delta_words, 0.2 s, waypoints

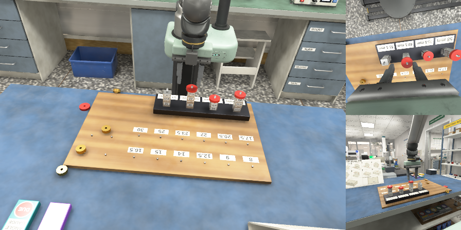R 71 440 684, 0 100 -1, 99 0 -11, 50. Base. Camera 579, 3 65 76, 100 -5 0

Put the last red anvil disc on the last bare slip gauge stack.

R left 122 down 10 away 5 cw 23 tipright 1 B500500500
